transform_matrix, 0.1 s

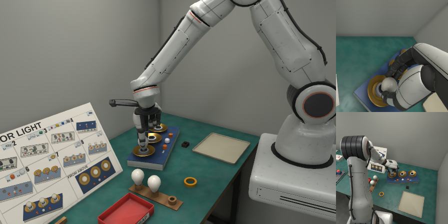R 636 -22 102, 1 0 -100, 48 -88 0, 35, tips 21 35 176, 34 89 177, 9 92 178, -14 57 87, -30 57 79. Base. Camera 151 775 594, 39 -84 -37, -91 -41 -1
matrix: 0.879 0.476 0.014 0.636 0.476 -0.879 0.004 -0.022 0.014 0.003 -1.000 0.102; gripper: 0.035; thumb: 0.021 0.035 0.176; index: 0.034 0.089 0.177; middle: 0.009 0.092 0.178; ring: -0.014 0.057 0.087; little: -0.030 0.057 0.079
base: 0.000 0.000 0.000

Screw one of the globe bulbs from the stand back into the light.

matrix: 0.997 0.078 0.003 0.636 0.078 -0.997 -0.004 -0.022 0.003 0.004 -1.000 0.102; gripper: 0.020; thumb: 0.023 0.053 0.172; index: 0.033 0.082 0.175; middle: 0.009 0.082 0.175; ring: -0.014 0.058 0.083; little: -0.030 0.058 0.076
